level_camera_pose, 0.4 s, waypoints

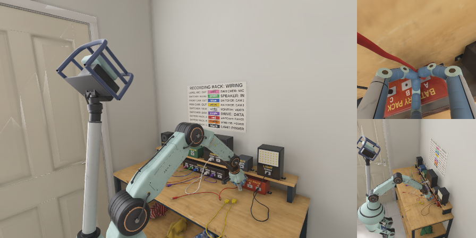R 355 598 1039, 33 87 37, 14 -43 89, 3, tips 0 -6 132, 12 4 132, -8 4 130. Base. Camera 628, -1 15 99, 100 5 0
R589650510533587537514457589003t500500500i500500500m500500500 B500500500

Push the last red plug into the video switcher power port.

R588649509533587537514457589035t500480501i510509501m487509503
